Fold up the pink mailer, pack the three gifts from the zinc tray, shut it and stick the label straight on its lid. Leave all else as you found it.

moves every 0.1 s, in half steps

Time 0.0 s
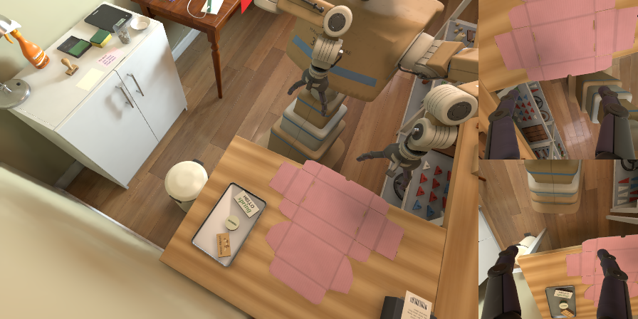C564 R559679395500600500575500434126t500426646i500574647e522602432 L610679325500600500425500566126t500575646i500426647e660594343

R500498504t500501500i500499500 L500496504t500499500i500501500
R483502500496498501500t500512500i500488500e491494505 Lt500488500i500512500
R457508493491496505500e478484517 Li500512500
R431514487486494507500t500510499i500490499e469476526 L501498502t500490500i500511500
R415520485483492511500t500507499i500490499e463474533 Lt500493500i500511500
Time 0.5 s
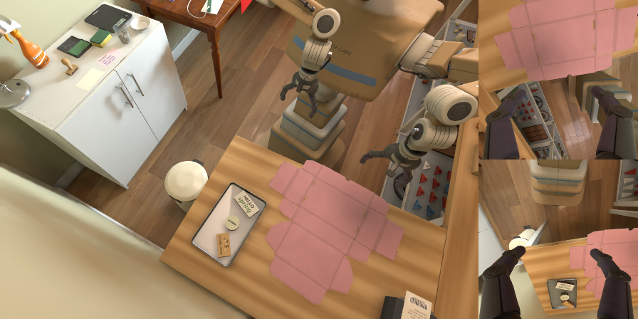C564 R548682392496600493577499437105t500439646i500560647e518599436 L610679325500600500425500566106t500562646i500439647e660594343

R409520485483490511500t500506500i500489500e456488530 Lt500494500i500511500
R408520483483490511500t500506500i500488500e450504525 Lt500495500i500511500
R408522483481490511500t500506500i500488500e449512523 Lt500494500i500511500
R406522482481490511500t500507500i500488500 Lt500493500i500511500
R406522482481492511500t500508500i500488500 Lt500492500i500511500
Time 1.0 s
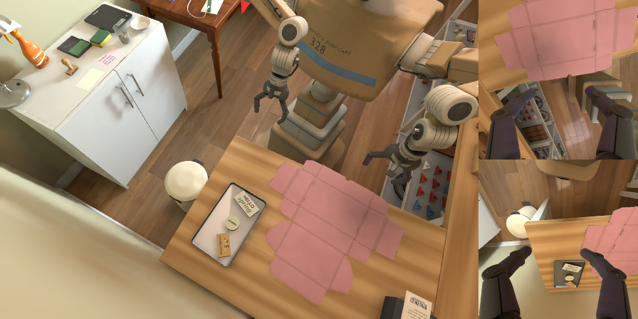C564 R525687386488597477583497444080t500448646i500544647e504599444 L610679325500600500425500566081t500552647i500455647e660594343

R406522482481492511500t500508500i500488500 Lt500492500i500511500
R408522481481490511500t500508500i500488500 Lt500492500i500512500
R406522482479490512500t500508500i500488500 Lt500492500i500512500
R406522482479490512500t500509500i500488500 Lt500492500i500512500
R406522482481490511500t500512500i500488500 Lt500489500i500513500
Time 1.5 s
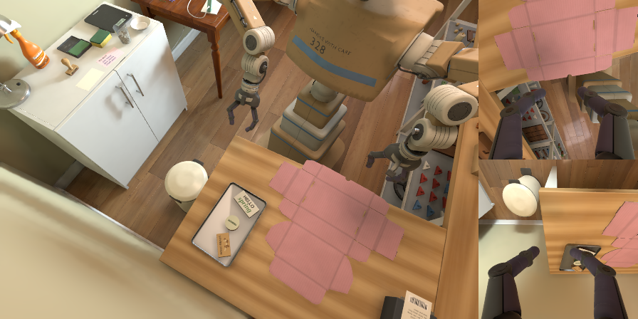C564 R497695380481589458588497453046t500463646i500525647e490607452 L610679325500600500425500566048t500538647i500474647e660594343

R406522482481492511500t500512500i500495500 Lt500488500i500506500
R406522482479492512500t500512500i500495500 Lt500487499i500506499
R408522481481490511500t500512500 Lt500487499
R408522481481490511500t500503499i500492498 Lt500496499i500508498
R412520482481490511500t500512495i500478491 Lt500488496i500523492
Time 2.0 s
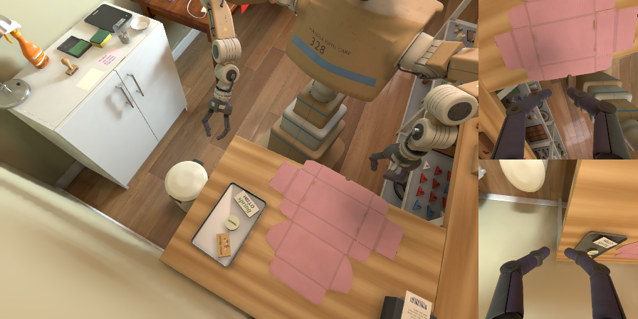C564 R471701373476578442592499461021t500478645i500515646e479619462 L610679325500600500425500566022t500522645i500484646e660594343

R424516486482492509500t500505499i500494498e476550526 Lt500496499i500505498
R452508490488496507500t500512497i500488495e485540516 Lt500486496i500514494
Rt500497502i500508503e495520504 Lt500502502i500488504
Rt500496502i500512504
Ri500513505 L501496502
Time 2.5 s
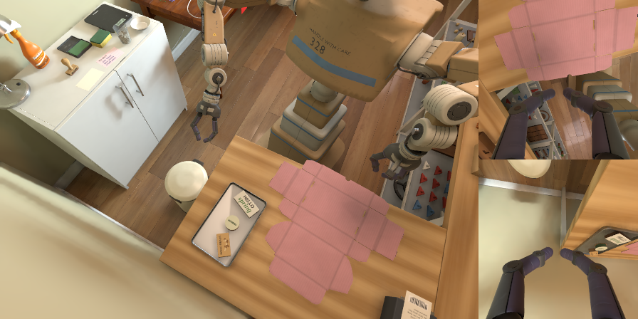C564 R462703371475573436593500464014t500483645i500513645e476626466 L610679326500600500425500566015t500517645i500485645e660594343

hold
R501498502 Li500498501
hold
R503496503 L502496506
hold
hold
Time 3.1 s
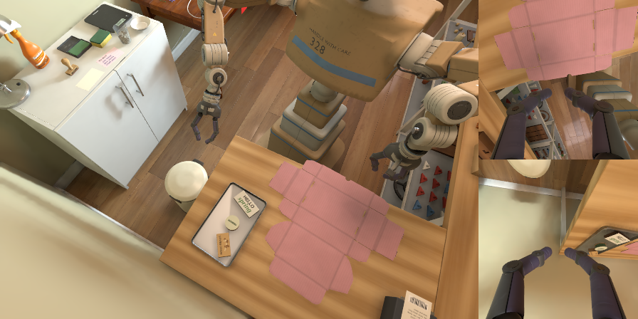C564 R463703371475573436593500464019t500482646i500518647e476626466 L610679326500600500425500566020t500518646i500482647e661594343

hold
hold
L502496499498496501500
L507494489497490503500
L515490477496480508500e520502503
L523488466496470512500e533502507
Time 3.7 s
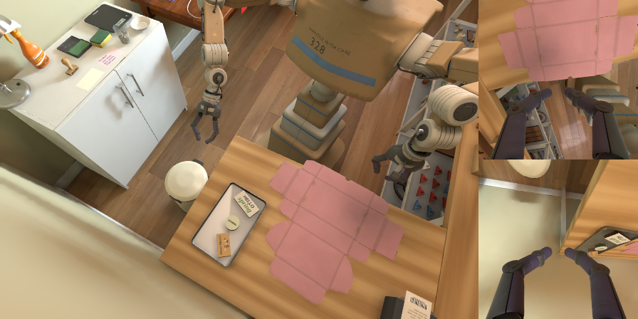C564 R463703371475573436593500464019t500482646i500518647e476625466 L611678323497600498420499560020t500518646i500482647e663595344

L533488456494458517500e546508508
L538490447493450522500e555514511
L545494443497440525500e563522513
L550500439498434529500e567532513
L552508440501430532500e570542514
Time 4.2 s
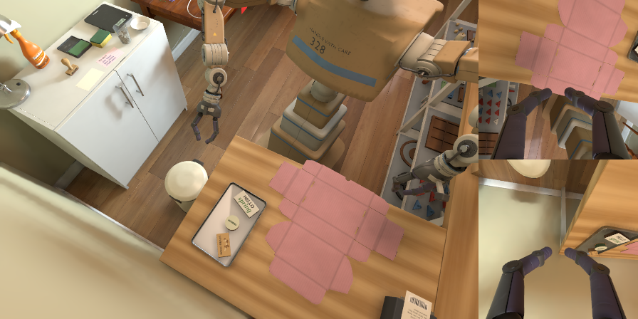C564 R463703371475573436593500464019t500482646i500518647e476625466 L620676310481598491404483521020t500518646i500482647e681600347

L553520442505424537500e571558514
L545534444511422541500e566572511
L531550452516422543500e554586507
L509564462521424544500e542596503
L482576470528428545500e526606495
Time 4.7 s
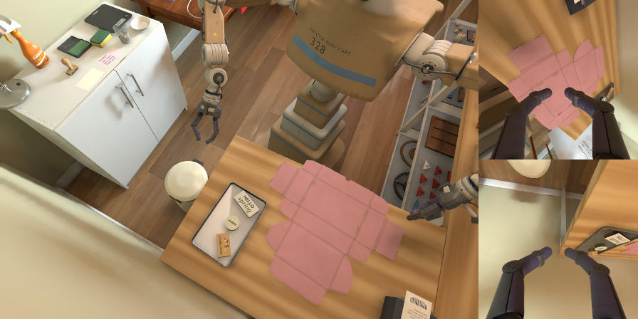C564 R463703371475573436593500464019t500482646i500518647e476626466 L631686294457588479427452451020t500518646i500482647e698622350

R499496503 L452580480532436546500e498610484
L419584490535442542500e481610477
L387578500536450540500e456606469
L357564511537458537500e432598461
L339550522537466531500e414578458
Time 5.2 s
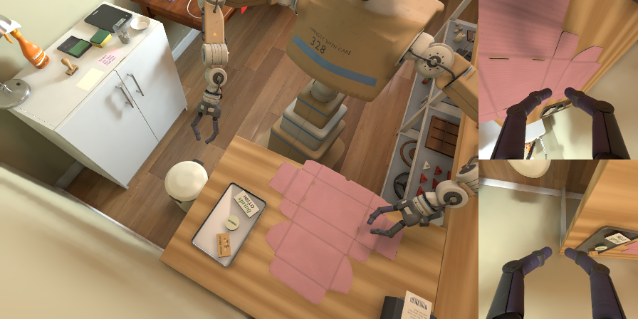C564 R463703371475573436593500464019t500482646i500518647e476625466 L605710290435572477490462408020t500518646i500482647e690650344

L330530530535472525500e400554456
L329516539533474520500e387532455
L346508541532474511500e385510460
L369504538531474503500e387490466
L394498531527474498500e391474472
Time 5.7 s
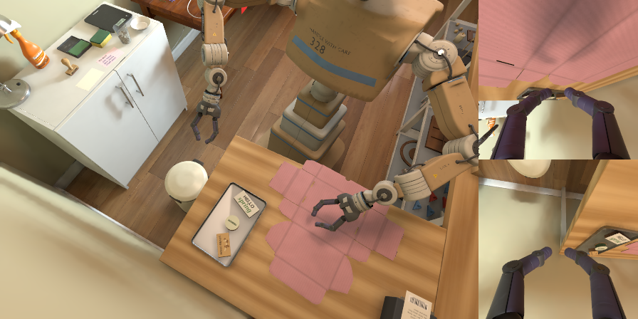C564 R462703371475573436593500464019t500482646i500518647e476625466 L562716298430569483518493402020t500518646i500482647e662656333

L410490521522474496500e396462479
L426482508515474494500e405456486
L440474499508474493500e414452494
L453468490502474495500e427450500
L464466484499476496500e438452504
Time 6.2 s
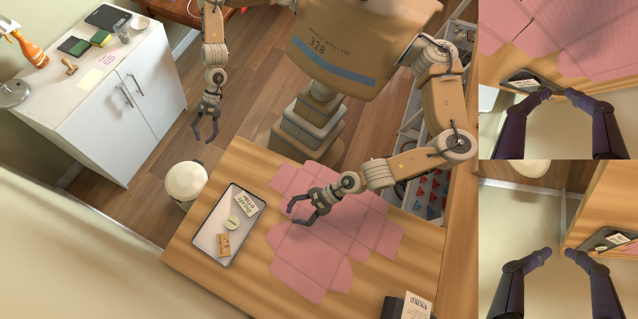C564 R462703371475573436593500464019t500482646i500518647e476625466 L544712299437574477539504408020t500518646i500482647e639644329

L473464480495480498500e445456506
L480464480494482500500e458460507
L485470484496486500500e462474508
L492478490496492500500e477484507
L496488495498496501500e482492504
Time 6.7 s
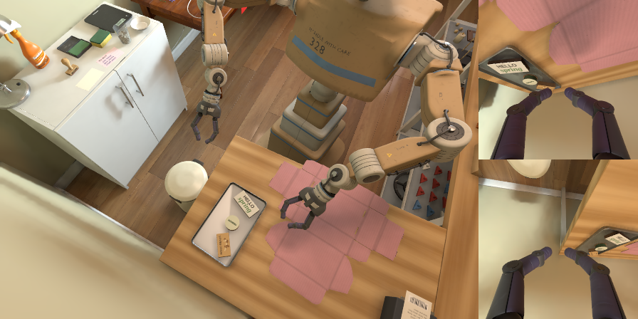C564 R463704372475573436593500464019t500482646i500518647e476625466 L538705294443574464553500415020t500518646i500482647e630635331

hold
L503498501
hold
hold
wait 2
L503498503
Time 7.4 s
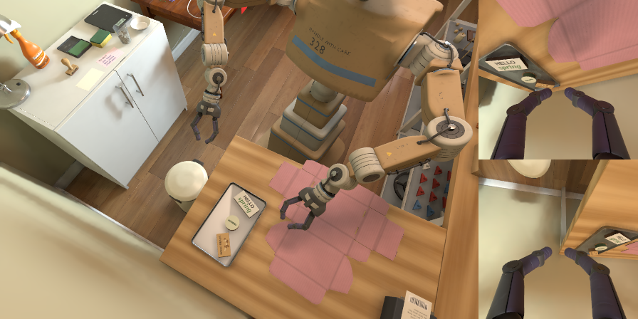C564 R462703372475573436593500464019t500482646i500518647e476625466 L537703293443573463554500416020t500518646i500482647e629634331

hold
hold
hold
B499504503
B497514510
B494528519
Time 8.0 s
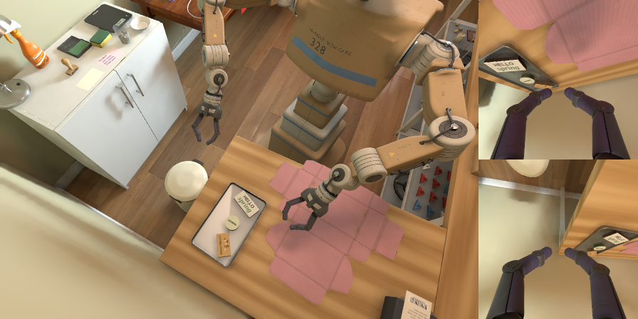C564 R465704369476573436594500465019t500482646i500518647e478625463 L541703291443573462555500417020t500518646i500482647e633634330

B490540527
B488549534
R503496503500500500500 B486555538
B485558541
B485556539
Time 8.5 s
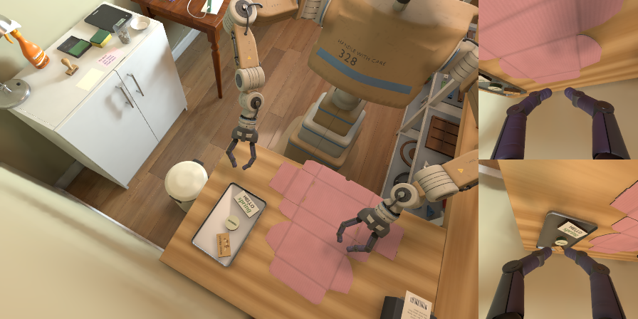C564 R498703344484573434597500476019t500482646i500518647e502625436 L582704275448573456564500424020t500518646i500482647e674634324

B487551535
B490541529
B493530521
B496517512
R497498503
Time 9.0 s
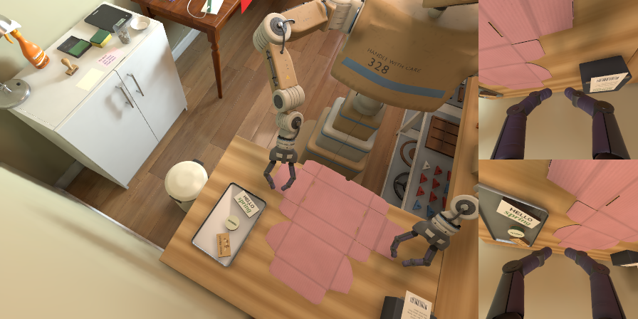C564 R532703323491573432599500487019t500482646i500518647e522626418 L623704264452573451572501431020t500518646i500482647e703634322

hold
L501496502
hold
hold
hold
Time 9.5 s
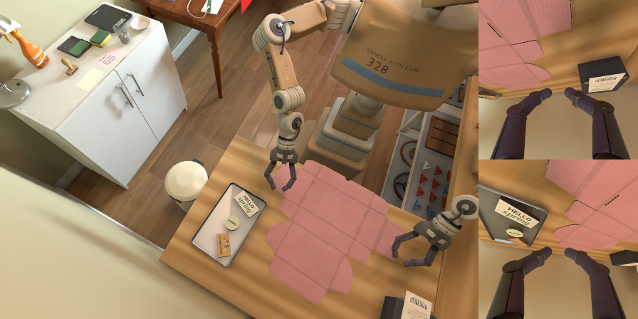C564 R532703322491573432599500487019t500482646i500518647e523625418 L623703264453573451573501431020t500518646i500482647e704634322

hold
R500526504 L500526504
R500558504 L498556505
R498582505 L498580505
R498592505 L498592505
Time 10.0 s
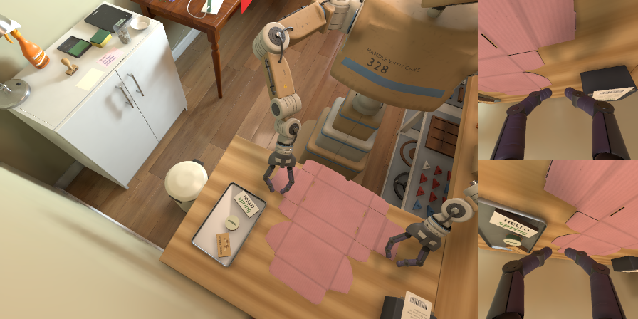C564 R532715323491573433599500487019t500482646i500518647e523633416 L623715264453573451573501431020t500518646i500482647e702641322

R498590507 L498592507
R498580507498502501500 L498578507
R500556506 L498554507
R500524504 L501524504
R501508504 L503508503
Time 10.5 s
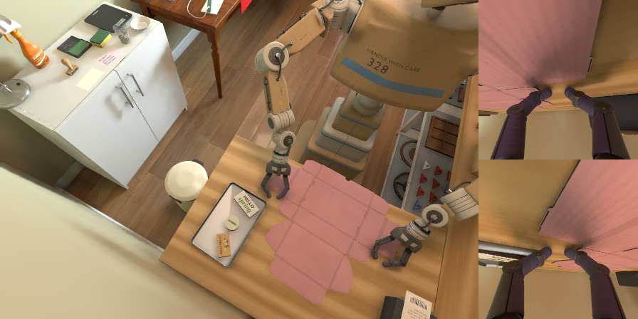C564 R531732323490572432599500486019t500482645i500518646e525646414 L622732265452573450573501431019t500518645i500482647e698652324

Rt500500501 L503508503t500500501
L503508503501502497500
hold
Lt500501501
Rt500499501
R506504504504498499500 L501504508
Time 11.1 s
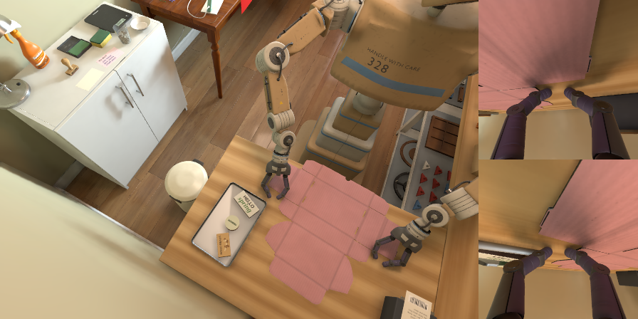C564 R531732324490572431599500486019t500482646i500518646e525646414 L622732265452572450572500431019t500518646i500482647e697653325

R511498507 L500498513
R520498507502496499500 L500498522502502499500e501490497
R525498510 L502498527
R520500514501496497500 L506498528
R514500514t500502499 L511498524
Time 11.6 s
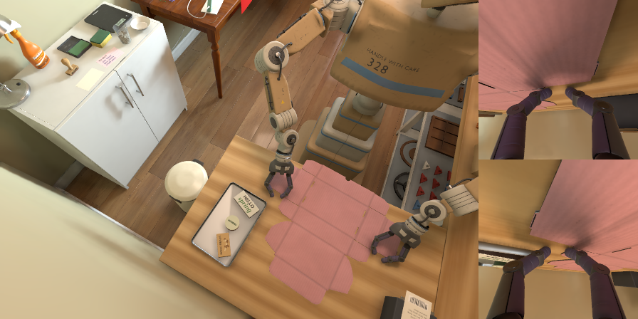C564 R535732325492573432599500488021t500480647i500518647e525645415 L622732269452573451572500430021t500519647i500482647e699651324

R512500515502496499500 L515498524502498499500
R513500518500496500500t500502499 L518500532502496499500t500499499
R515498524499496498500 L522500537500496500500
R517498528502494499500 L526498541500496500500
R517498528502494499500 L530498544502494499500
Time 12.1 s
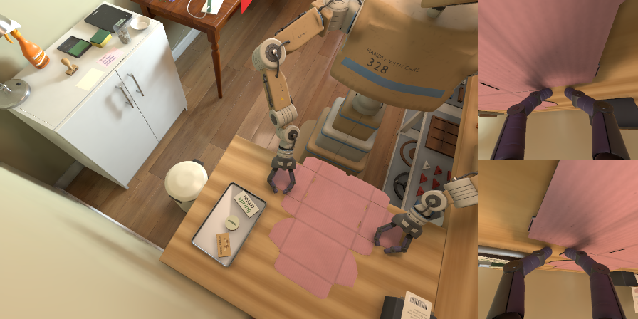C564 R538732329494573432600500492019t500482646i500517647e522645417 L627732277454573449574500432019t500518646i500483647e706650324

R517498528500494500500 L530498544502494499500i500499500
R517498528500494500500e488508519 L528498545500496500500
R517498528500494500500e489516521 L527498543500496500500
R516498526i500501500 L526498540499496498500
R515498522500496500500 L522498537501496497500
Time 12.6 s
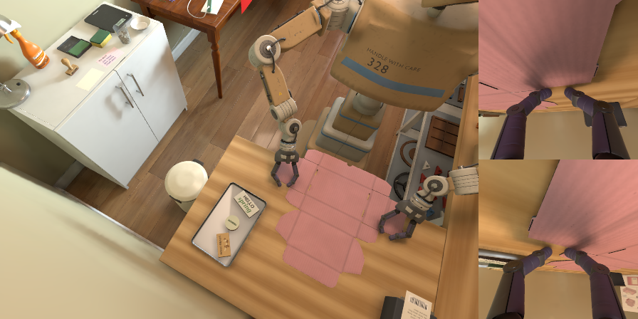C564 R543732336497573432600500496019t500482646i500517647e519646423 L634732288456573447577500436019t500518646i500482647e714650324

R513498517 L517498528502496499500
R509498512500498500500t500499500 L512498521
R505498509 L507498512
hold
L501498502
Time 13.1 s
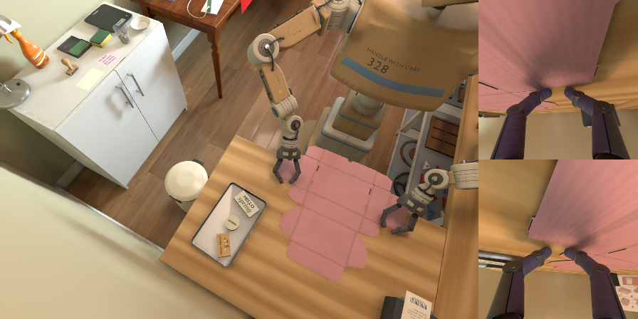C564 R545732339499573432600500498019t500481646i500517646e518646424 L636732292457573447578500437019t500518646i500482646e716650325

Ri500502501
R498494501t500497500i500505500 L501494502t500507500i500492500
R489478500500500496500 L499472503t500522500i500478500e496480495
R479460495498502488500i500504500 L492452507498504501500t500531500i500468500
R477462483495504470500i500501500 L468458535497512503500t500522500i500477500
R480476469492506452500 L445476563496520506500
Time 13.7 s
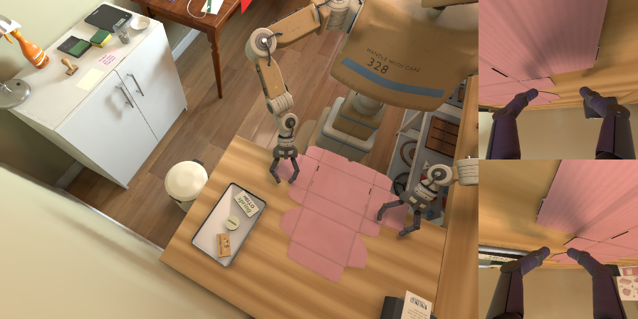C564 R541726337506572431599489497027t500478646i500522646e516644428 L633725295454572448575500434075t500546646i500455647e716646324

R481488462490508444500i500499500 L434490576496524506500t500502500i500497500
R483490460489510442500 L433494578496526506500e459512498
R487492460489510442500 L433496578496526506500e454510498
R489492459488508440500 L432494581496526506500e451510499
R487494460489508442500 L434496580496528506500
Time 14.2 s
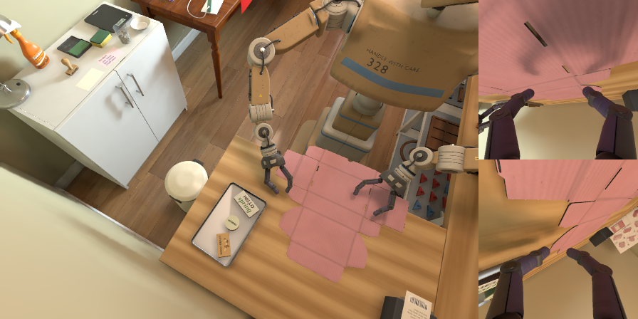C564 R537724325535554423579439492026t500478646i500521646e518655428 L614723316440568458558501419080t500548646i500452647e705650323

R489494466490508446500 L433496578496528508500
R495496481494506466500 L433494578498526507500
L435494578498526505500e444514510
L439502572496524506500e445514512
L447510563496520506500e451520516
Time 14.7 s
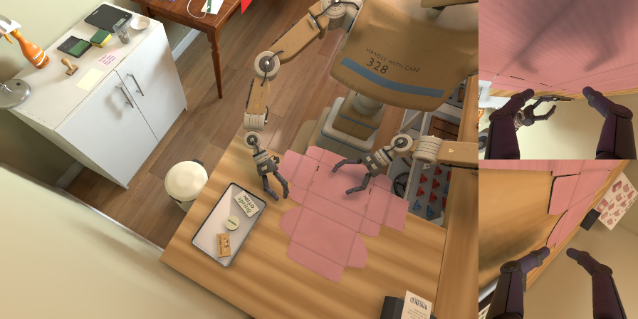C564 R536723320544540420559420493026t500478646i500521646e523664425 L597723336429564471538500408080t500548646i500452647e691654326

L468524540498514505500e469522514
L489536517e487526511
L503526501
L504506500500500500500
hold
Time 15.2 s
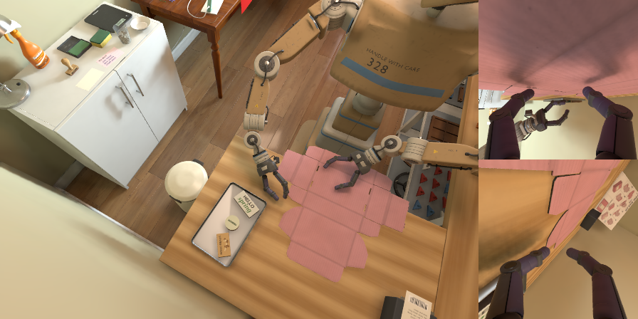C564 R536723320544540420560420493026t500478646i500521646e523664425 L591730343425562476531500405080t500548646i500452647e686659328

L503498501
L502506499
L503512501498500501500
L501510504489500506500
L502502506479500512500
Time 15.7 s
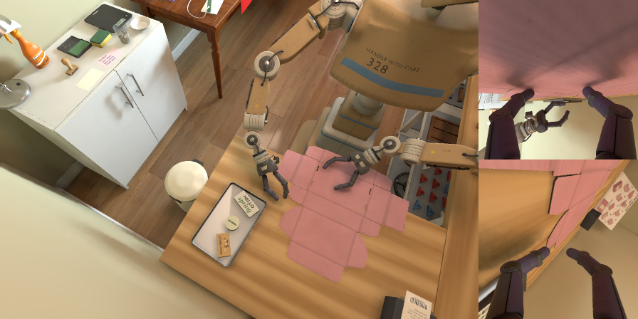C564 R536723320544540419560420493026t500478646i500521646e523664425 L591731343424559474531497405079t500548646i500452647e686661329

L507502506473500514500e491534516
R506496500 L506502504474500512500e495544521
R526498490 L505502502483500506500
R549498477
R563498470
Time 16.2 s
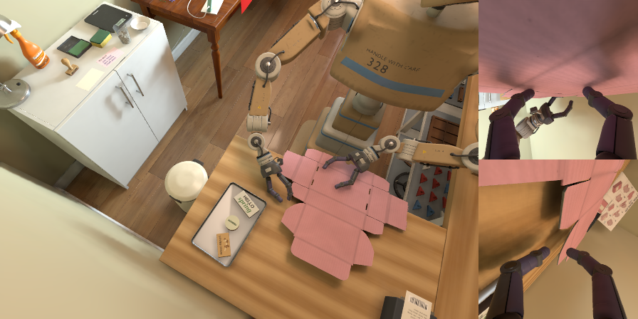C564 R539723318544540420560420493026t500478646i500521646e525665423 L591731343419548466531485406079t500548646i500452647e685668333

R567496468t500501500i500499500 Li500500499
R565490474496494506500t500504499i500494498
R556484483490488514500t500500501i500500501
R542474499482476526500t500503499i500495499 L502500499509500495500e516500496
R529470515475466535500t500505498i500494498 L501500497517500489500e531500491
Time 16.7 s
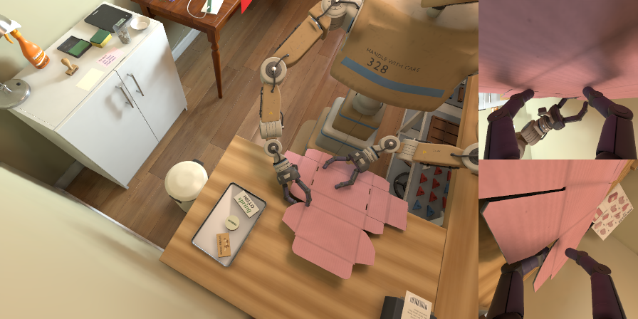C564 R556721312547539421568427505023t500478646i500519646e528664418 L591731343420550467531487406080t500549646i500452646e686668332

R526480522471460537500t500505498i500496498 L501500497523500487500i500500501
R531494525473456536500t500501500i500503501 L500504496525500486500t500499500
R531498527473456536500t500498500i500508502 L502506493527502486500
R535498532472456534500t500497500i500510502 L502508495526502488500
R537496535473456536500t500499499 L503508497519500493500
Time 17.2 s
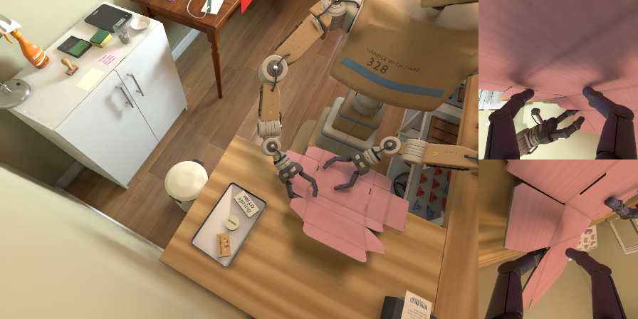C564 R562719318562538431578456545029t500474647i500519646e528660416 L591731342426563476531501405080t500548645i500452647e690665330

R536496538471456537500t500500499i500506500e501474487 Lt500499501
R529498538471456537500i500504500e504474483 L503506501504502499500
R523500538471456537500t500502499i500504500
R517502534470458535500 Lt500500501
R512504532470456535500t500503499i500503500e504490492
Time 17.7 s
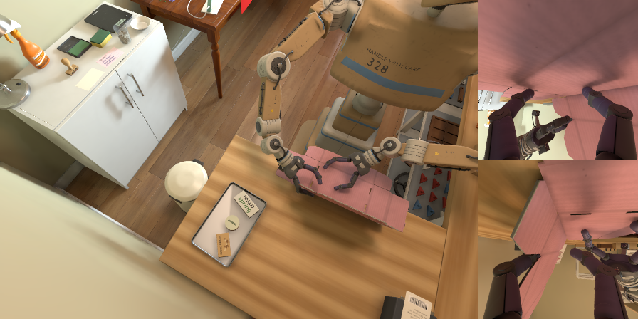C564 R569720328572545447560499580043t500467646i500527647e527653413 L591731342427565479531503405079t500548646i500452647e689664330

R509506529472456534500e505488492
R506506528473456536500i500502500e505484490 L503508501
R504506526476456539500t500505499e507474485
R504504526479456540500i500502500e508468482
R503506525479456542500t500506499e512462481 Lt500501500
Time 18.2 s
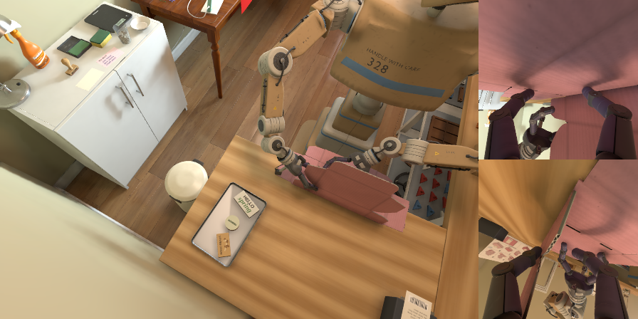C564 R570722335572560465513538592047t500466646i500530647e528647411 L591731342427565478531503405079t500548646i500452647e689664330

R503508525480458544500e511460485
R503510525479462546500e507462489
R504510526480466544500e502468495
R503506518489480528500
Rt500506499
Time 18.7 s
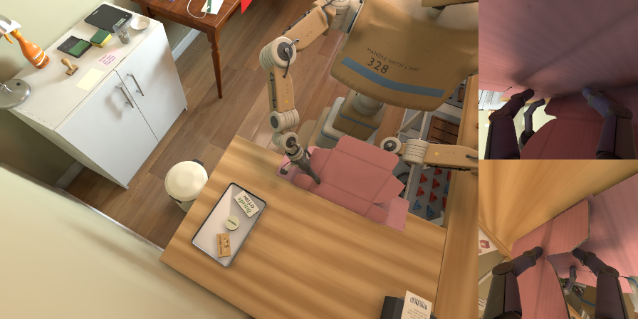C564 R570725341557578473469550581048t500467646i500531647e529638409 L591731342427565479531503405079t500548646i500452647e689664330

hold
hold
R500494494510514481500t500504499i500496499
R501488485520528463500t500506499i500491498
R499486481522536456500 Lt500502501
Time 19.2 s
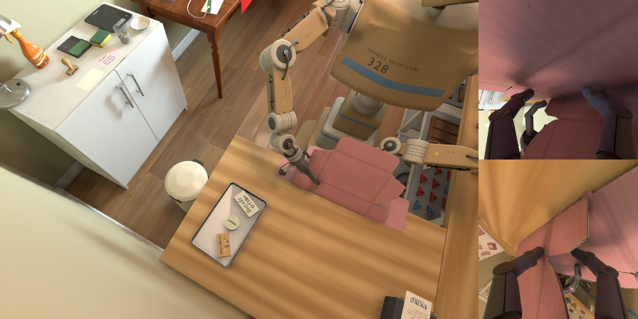C564 R570724339563572473483547586042t500469645i500528646e529642410 L591731342427565479531503405079t500548646i500452647e689664330

R499488481522540456500t500505499i500493499
R500490483522542457500t500501501i500504502
R498492484523542459500t500499501i500502502
R496492484524542461500t500501501i500504501
R494492483525542463500t500501500i500499500 Lt500501500
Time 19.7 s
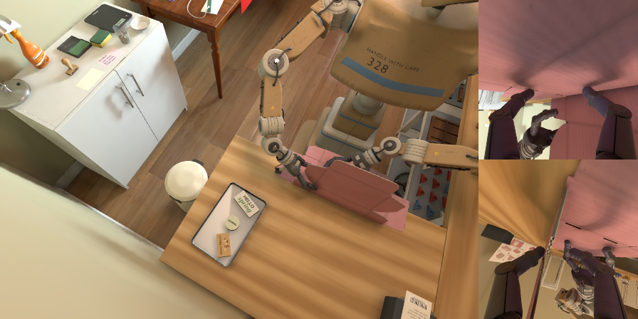C564 R570721334574554461528528592039t500470646i500526647e527654415 L591731342427565479531503405079t500548646i500452647e689664330

R490492485528542466500t500505499i500494499
R484494487529542468500t500507498i500490497
R479502491532542471500t500503500i500501500
R473514497534540472500 Lt500502500
R462524506535540474500
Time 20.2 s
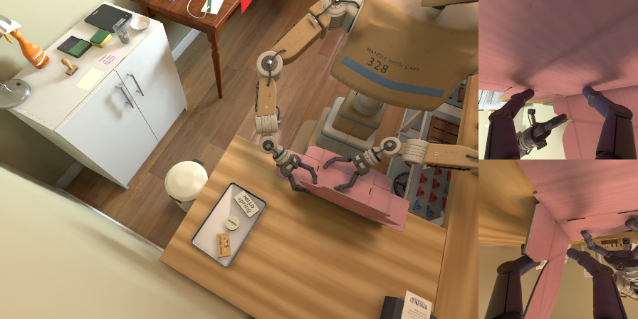C564 R565721330571545446565489575030t500475646i500521645e525662421 L591731342427565479531503405079t500548646i500452647e689664330

R456526514535538478500
R465514526527532486500
R482498537518522496500
R509482541514512508500
R539470541513502517500
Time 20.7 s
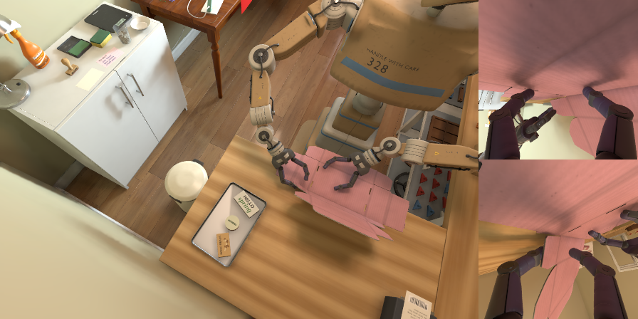C564 R556725336560551438580464548035t500474646i500525646e519663432 L591731342427565479531503405080t500548646i500452647e689664330

R560466529512498521500t500500499
R571472514513498523500 Lt500501500
R573482494511496519500
R569490478507496514500t500503499
R558500461505498507500t500503500
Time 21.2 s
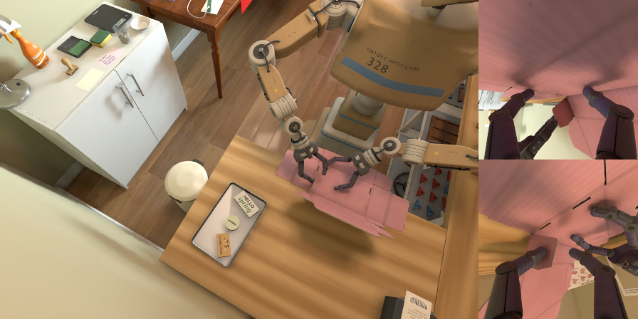C564 R574720338549568446586475545036t500472646i500525646e520657426 L591731342427565479531503405080t500548646i500452647e689664330

R545510449e541502438 Lt500501501
R529518446
R514520452
R505512473
hold
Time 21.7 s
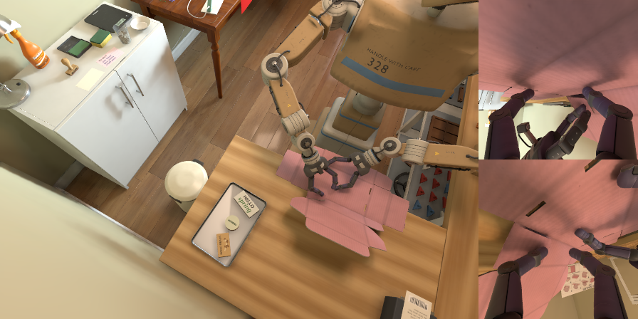C564 R581724326549569447585475545033t500475646i500525646e529659414 L591731342427565479531503405079t500548646i500452647e689664330

Rt500499500
hold
hold
R490482519t500498501
R478466538 L503506501
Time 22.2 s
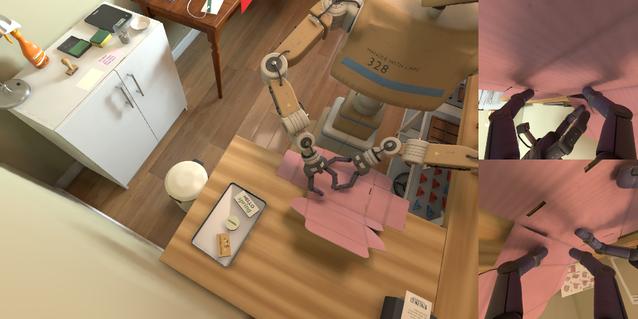C564 R580723328548569446586475545034t500475646i500525646e528658415 L591731342427565479531504405079t500548646i500452647e689664330

R460466547t500498501 L507500497499496498500
R445472553500502500500t500501500 L512494493496490495500
R453476569499510496500t500507498i500492498 L518492487501482487500
R474478585495518491500t500515495i500481494 L523490481510476475500
R504490597494522489500t500504500i500497501 L524492474516470468500t500499500
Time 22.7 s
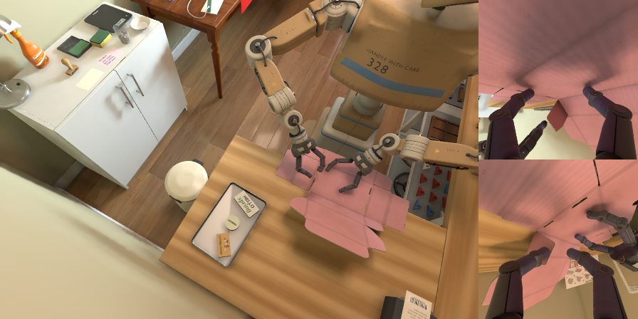C564 R569716342546568443588474540027t500478645i500521645e515656435 L594731340435570472540501408080t500549647i500452647e686663330

R532504597495520491500t500503500i500496500e481520586 L525494471518470468500
R549514597495520491500t500509498i500488496e490524576 L529494468520468467500
R558518591493518494500t500501500i500498500e499532566 L529494468520468469500
R561520588493516494500t500506498i500491497e509542563 L527494470521470471500e448454509
R562522586493516494500t500497502i500505503e519550561 L528494472524470472500e450442508
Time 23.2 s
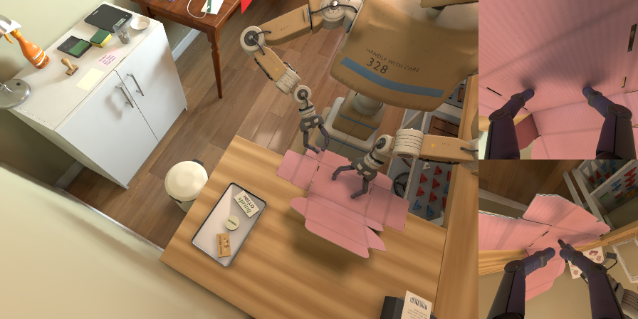C564 R579719367539561431592470525006t500487644i500510643e513663456 L601730332465590473564501423079t500548647i500452647e674656332

R571530574493514492500t500501501i500499501 L524496474522472474500e457452512
R579540558493514492500t500495503i500508504 L521502477518476480500e462462512
R581550534493514494500 L515510488510486488500
R579560511493512494500t500497501 L507514495
R560574488 Lt500498499i500505500
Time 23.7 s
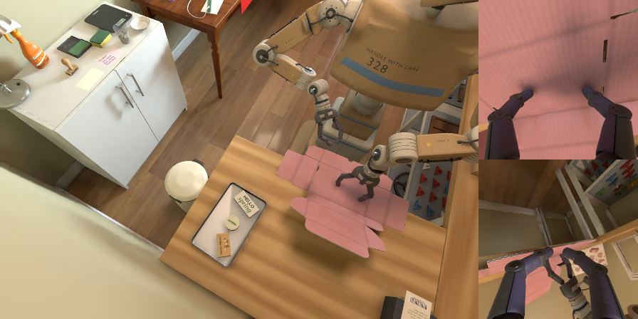C564 R600732382533555423592464514015t500484646i500515647e529687466 L606731327485597483578500437081t500548646i500451646e666648334

R536578470 L504514500t500494500i500511500
R518550446 L504514500t500492500i500514500
R506516431 Lt500493500i500513500
R503498428 Lt500494500i500510501
R503488441 Lt500496500i500507501
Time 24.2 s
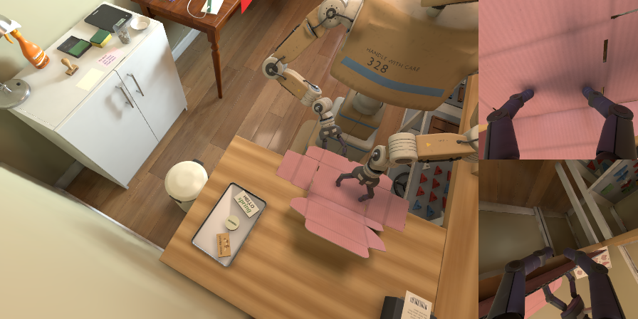C564 R605743368532554422592464513016t500483646i500516647e537694455 L606731327486597483578500437079t500548646i500452645e666648334

R504470471502502499500 Lt500497500i500506501
R507452497506502498500 Lt500498500i500505501
R509442501507504497500e484482480 Li500504501
R509438495509504496500 Lt500499500i500503501
R507440485511506496500
